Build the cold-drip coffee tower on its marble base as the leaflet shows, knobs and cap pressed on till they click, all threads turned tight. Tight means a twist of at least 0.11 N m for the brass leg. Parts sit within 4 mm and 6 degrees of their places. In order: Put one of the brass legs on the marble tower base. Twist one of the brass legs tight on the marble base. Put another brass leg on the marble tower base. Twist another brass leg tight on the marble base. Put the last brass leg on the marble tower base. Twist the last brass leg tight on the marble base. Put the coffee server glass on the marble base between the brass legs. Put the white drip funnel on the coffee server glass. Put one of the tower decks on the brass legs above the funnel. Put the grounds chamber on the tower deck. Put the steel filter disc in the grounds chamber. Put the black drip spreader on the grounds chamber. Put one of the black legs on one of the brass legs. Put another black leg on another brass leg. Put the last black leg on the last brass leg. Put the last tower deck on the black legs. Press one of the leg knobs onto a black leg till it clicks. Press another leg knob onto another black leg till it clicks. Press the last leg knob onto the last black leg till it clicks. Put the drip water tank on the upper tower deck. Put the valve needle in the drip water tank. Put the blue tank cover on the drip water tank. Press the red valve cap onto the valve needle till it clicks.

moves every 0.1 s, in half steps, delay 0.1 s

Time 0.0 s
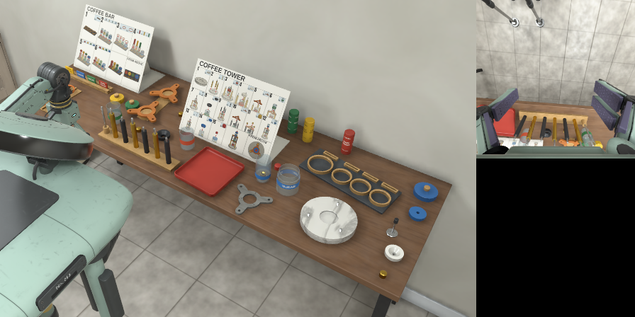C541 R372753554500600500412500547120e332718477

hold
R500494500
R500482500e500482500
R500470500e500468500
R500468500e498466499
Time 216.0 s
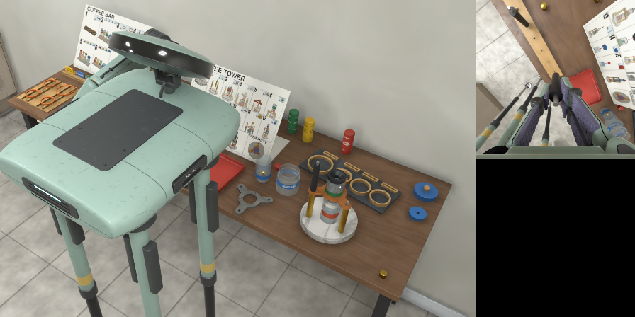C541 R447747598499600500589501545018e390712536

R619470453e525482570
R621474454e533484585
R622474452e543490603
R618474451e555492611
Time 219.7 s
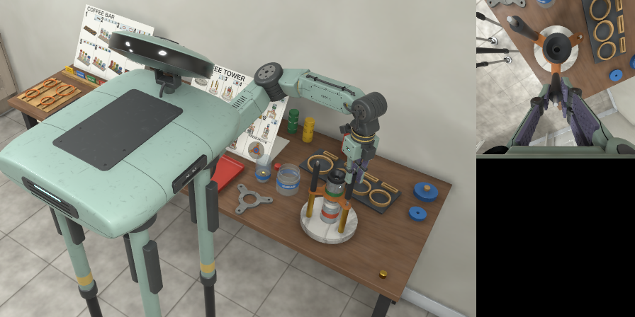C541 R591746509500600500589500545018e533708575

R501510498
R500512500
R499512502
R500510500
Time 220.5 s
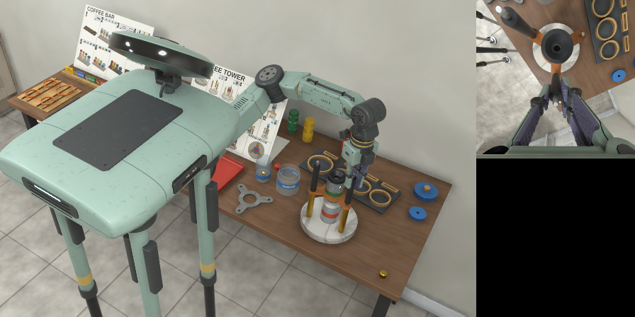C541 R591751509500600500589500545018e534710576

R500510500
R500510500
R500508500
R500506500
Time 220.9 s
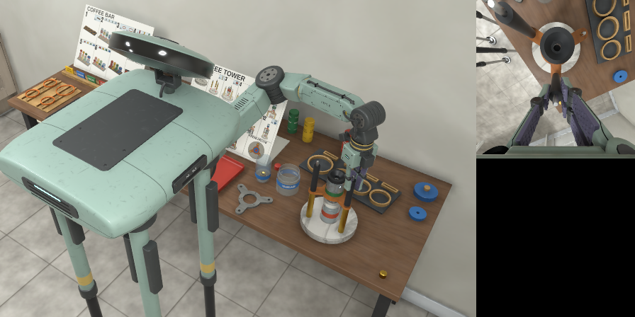C541 R591753509500600500589500545018e534711576

hold
hold
hold
R499500502500500500512
hold
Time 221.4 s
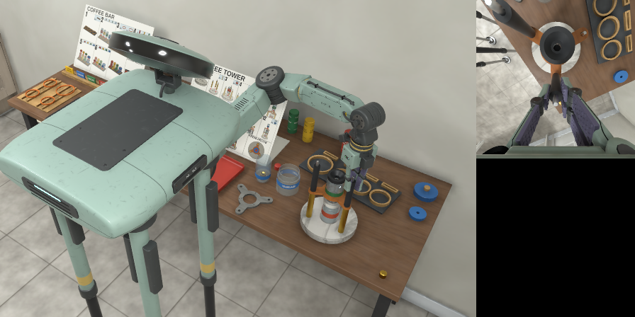C541 R591753509500600500589500545018e534712577

R500500500
hold
R500492500
R500480500e495484496
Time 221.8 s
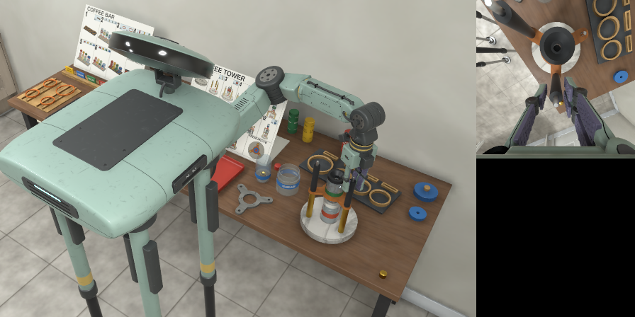C541 R591753509500600500589500545030e534712577

R500458500e495474490
R500432500e495468484
R495422503e492468485
R486426510e486468491
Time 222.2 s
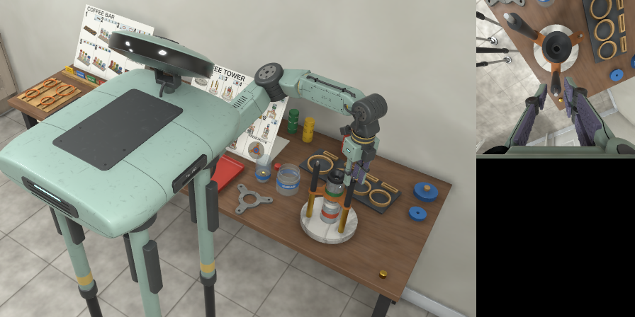C541 R591742509500600500589500545030e532705574

R468440525500500500508e472474509
R446452543e452482535
R425470561e435494556
R407484576e417506571
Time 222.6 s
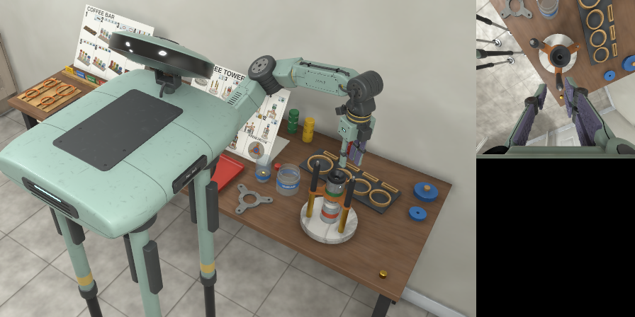C541 R584731514501600499589500545035e527702577

R399500580e409520575
R394510585e401530574
R394516583e399536567
R394518583e376522555
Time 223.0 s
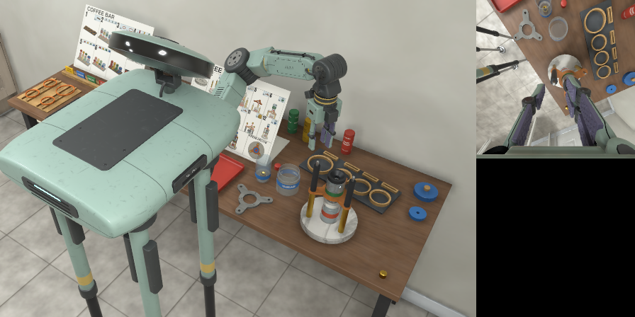C541 R563730531502600499589499545038e507705593

R397518581e360512541
R394520583e348510527
R394520585e336510512
R395520581e332510492
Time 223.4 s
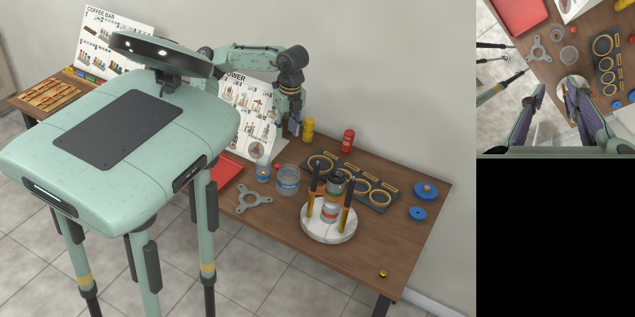C541 R541734549501600500589499545038e477709603

R392520582e327512474
R389520579e323504449
R388518576e332504429
R389518573e347508415
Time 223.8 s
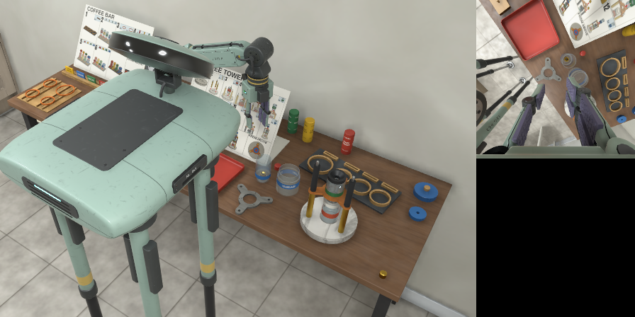C541 R515738568501600499589499545038e431712593

R388518570e361504399
R384520569e372496379
R383518564e395500380
R380518563e414510387
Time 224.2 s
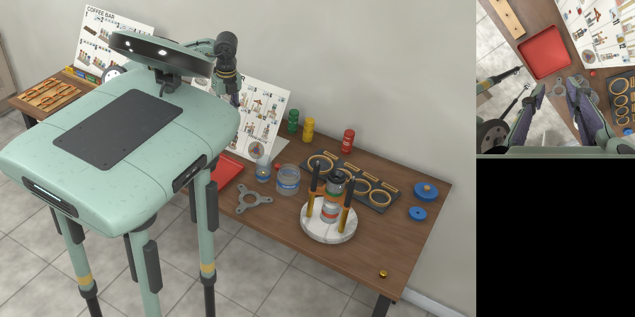C541 R490742583501600499589500545038e404714570

R382518557e433500385
R377520558e447494387
R378518554e464494401
R377518554e472502419
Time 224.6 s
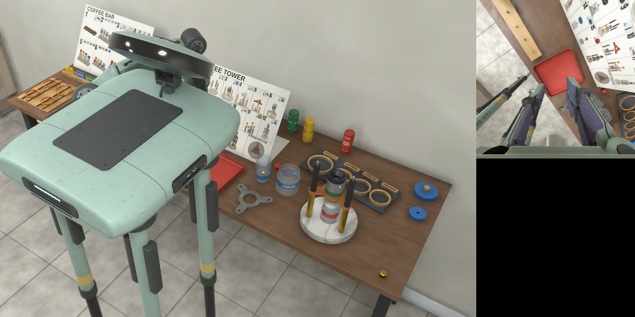C541 R465746596501600499589500545038e392714547

R379518552e482498433
R378518554e487504451
R378520554e489512469
R380522555e496500475
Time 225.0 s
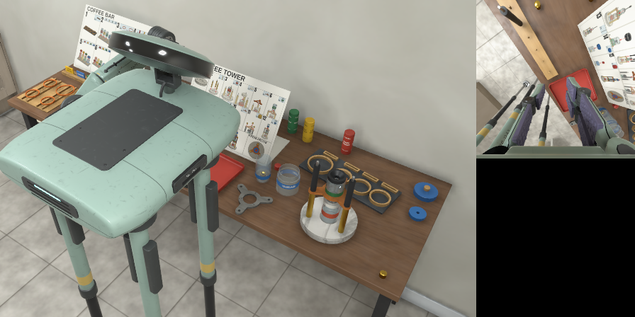C541 R438750607501600499589500545038e388716536

R378526554e496504486
R379530552e494518500
R384542550e490532509
R401550545e492534516
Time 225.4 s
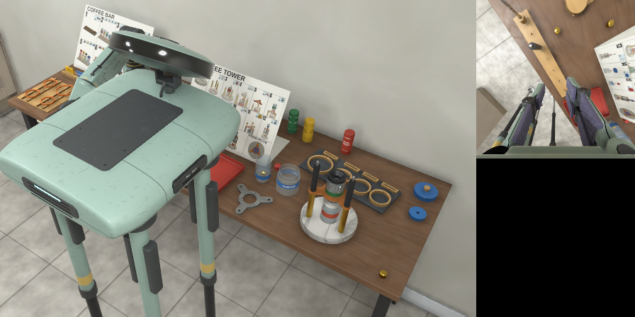C541 R412756618501600499589499545038e387719535

R422558537e493534515
R449558525e494530506
R472550516e495524503
R487538508
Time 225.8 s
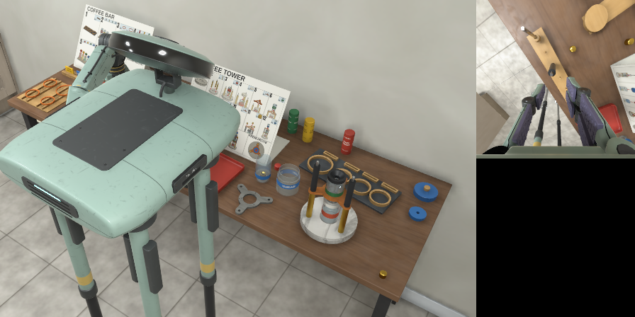C541 R398766624501600499589499545038e386724537

R497524503
R502512501
R502506501
hold
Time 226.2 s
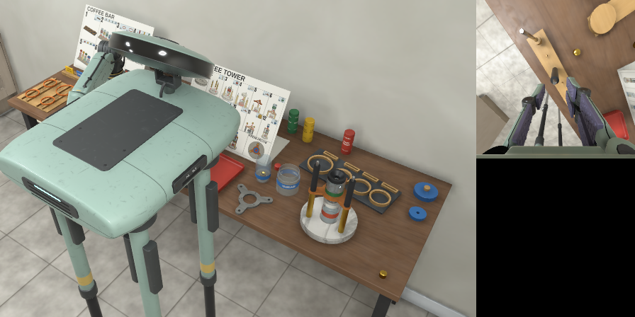C541 R397772625500600499589500545038e385728537

hold
R500500500
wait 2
R497510501
R496520501
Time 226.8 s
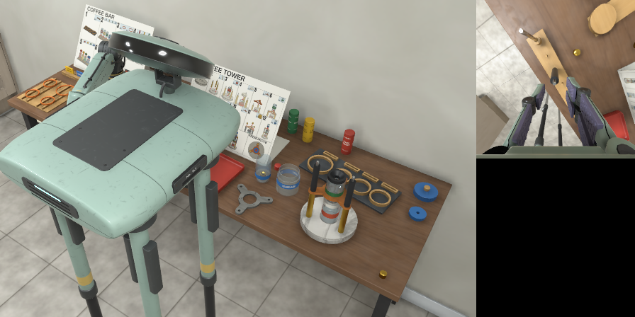C541 R396773625500600500589500545038e385728537

R496538501
R498552499e495522496
R498556499e496520494
R498546499
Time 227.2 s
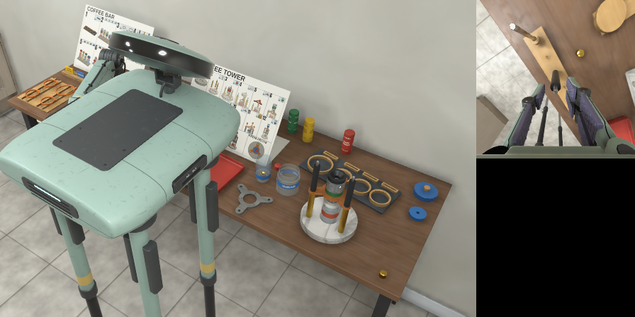C541 R396783625500600499589500545038e384733536

R500532500
R500520500500500500474
R500512500
R500506500
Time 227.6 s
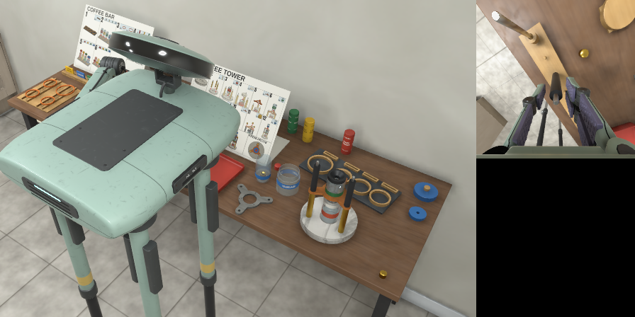C541 R396788625500600499589500545034e384735536

hold
R500500500
hold
hold
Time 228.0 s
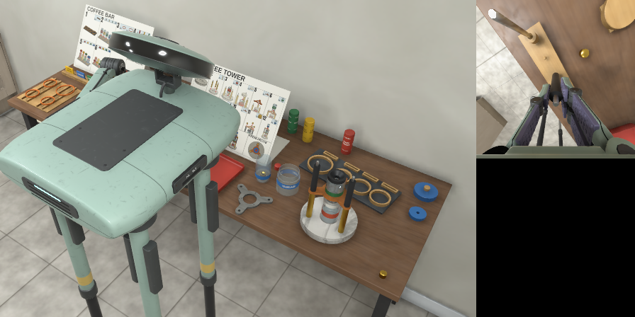C541 R396788625500600499589500545018e384736536

R500484500
R500468500
R500462500
R500466500
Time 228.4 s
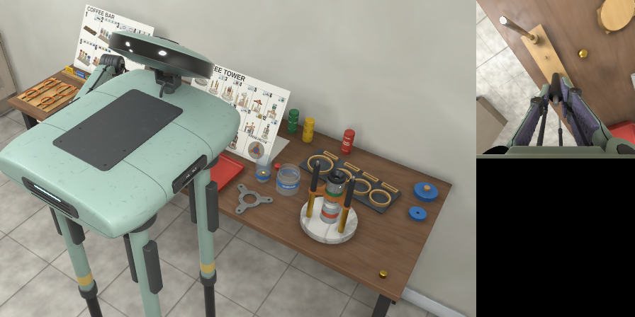C541 R396783625500600500589500545018e384733536

R500480500
R500494500
hold
hold
R500486500e501488496
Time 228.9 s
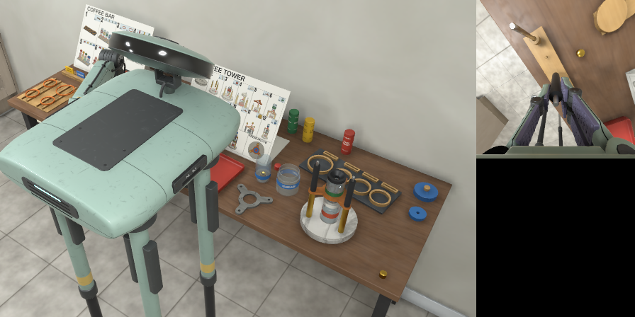C541 R396780625500600499589500545018e384732536

R505470497e503478497
R520452490e504474495
R542438482e505468491
R571436471e506466489
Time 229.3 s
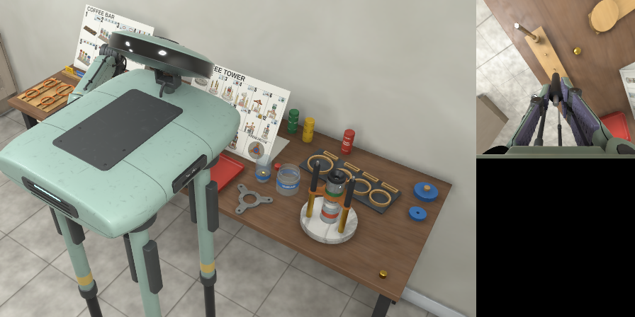C541 R400771623500600500589500545018e385727535

R594442460e503480491
R608454454e500500500
R613464452e503490503
R618472449e509466499
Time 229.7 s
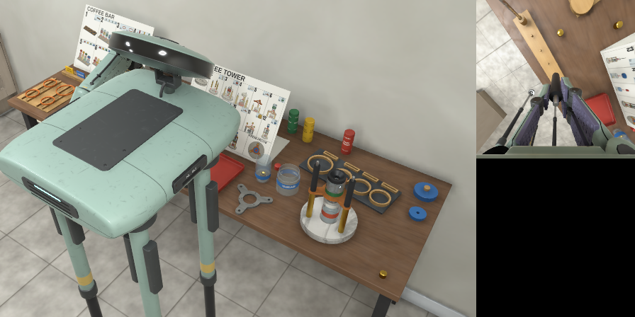C541 R423760613499600500589500545018e386723534

R618476449e512458502
R621478448e513462511
R623478448e518462523
R620480450e517472537
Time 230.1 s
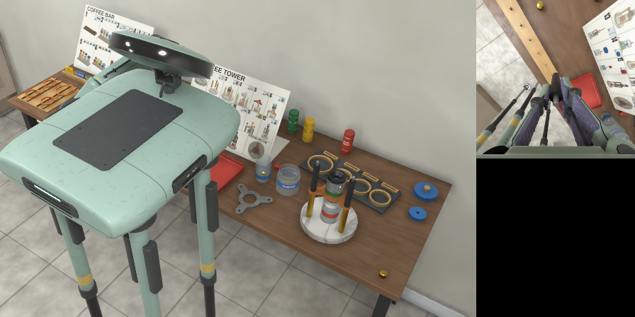C541 R448755602499600500589501545018e389714536

R621480448e520478553
R621480448e526488572
R620480450e533494589
R621480448e546494602
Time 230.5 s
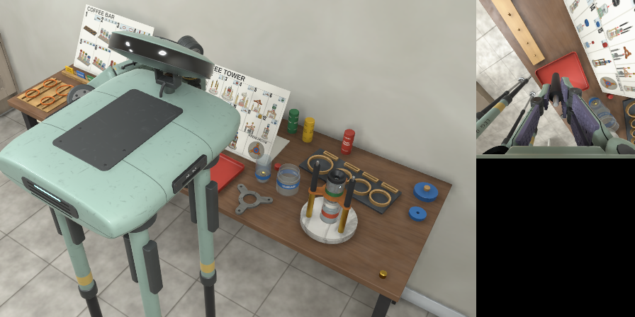C541 R474751591499600500589501545018e395710551

R618478449e560492609
R623478448e579490617
R623480448e596488617
R621480448e609478602
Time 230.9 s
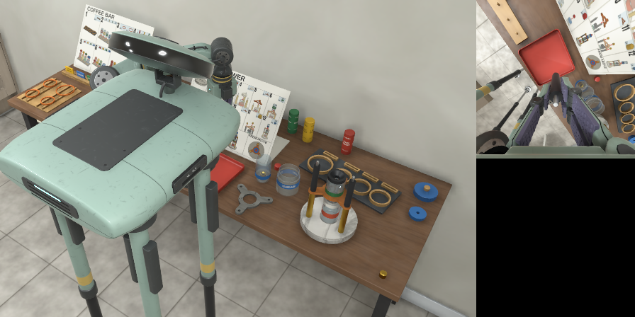C541 R499746580499600500589501545018e412707575

R623478446e623476592
R621478448e638492591
R623480446e654500583
R623480448e656498563
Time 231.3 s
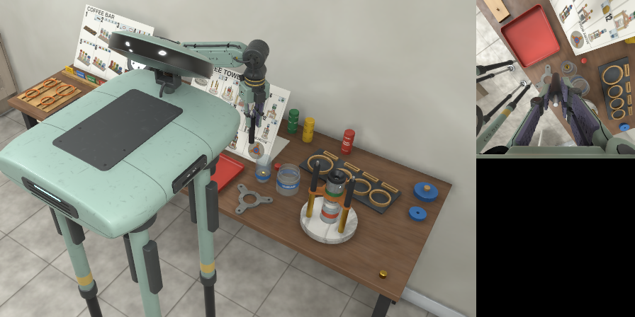C541 R522742570499600500589501545018e433703589

R621480448e654496539
R619478447e652492519
R623478448e655500510
R623480446e648496493
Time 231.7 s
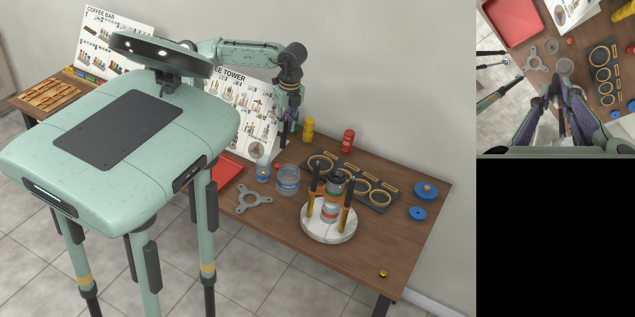C541 R547738559499600499589501545018e466702599

R621484448e646508481
R623488448e637506468
R621498448e620498456
R611510453e600496453
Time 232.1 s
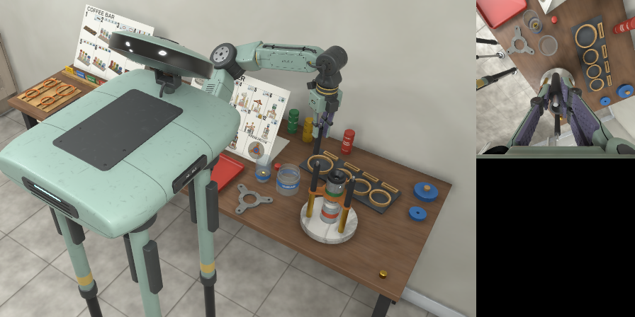C541 R576735546499600499589501545018e504702592

R596522460501502496500e584504458
R571536471e558512473
R546544482
R524536491
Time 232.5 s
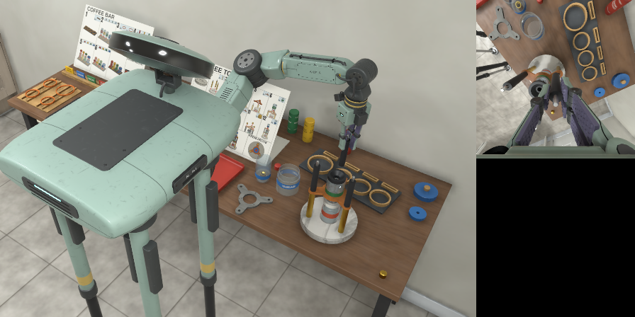C541 R592741539500600500590500544018e518704586

R509528497
R502516501
R501510503
hold
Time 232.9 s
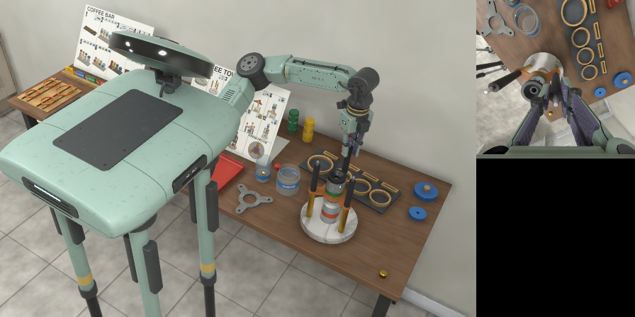C541 R593745539501600500590500544018e519706586

hold
hold
R500502500
R503504499
R504508499
